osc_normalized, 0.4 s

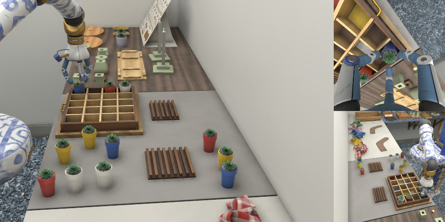R 319 512 86, 0 0 -100, -30 95 0, 46, tips 0 -32 146, 27 15 146, -26 14 146. Base. Camera 477 -896 639, 12 89 -44, 99 -12 2

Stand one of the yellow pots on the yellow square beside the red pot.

[0.331, -0.379, 0.173, -0.010, -0.032, -0.114, 0.30, 0.000, -0.008, 0.001, 0.005, 0.006, 0.000, -0.006, 0.005, 0.000, 0.000, 0.000, 0.000]
